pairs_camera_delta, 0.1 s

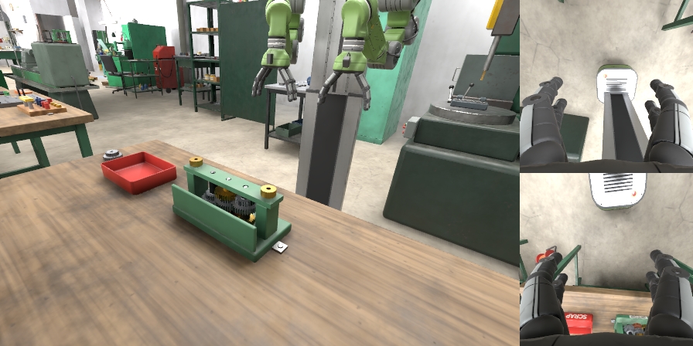R 51 -281 916, -3 90 44, 86 25 -44, 126, tips 18 -72 147, 18 72 147, -18 72 147, -18 -72 147. L 269 -226 820, -3 90 44, -89 -23 40, 126, tips 18 72 147, 18 -72 147, -18 -72 147, -18 72 147. Base. Camera 1176, 3 -90 -44

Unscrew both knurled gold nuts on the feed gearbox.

R: position x=-8 y=+13 z=-25 rotation rx=-0.6 ry=+15.7 rz=+7.6 grip=-19 thumb thumb_x=+0 thumb_y=+10 thumb_z=+0 index index_x=+0 index_y=-11 index_z=+0 middle middle_x=+0 middle_y=-11 middle_z=+0 ring ring_x=+0 ring_y=+11 ring_z=+0 | L: position x=-17 y=+10 z=-22 rotation rx=-0.2 ry=+4.5 rz=+2.2 grip=-20 thumb thumb_x=+0 thumb_y=-11 thumb_z=+0 index index_x=+0 index_y=+11 index_z=+0 middle middle_x=+0 middle_y=+11 middle_z=+0 ring ring_x=+0 ring_y=-11 ring_z=+0
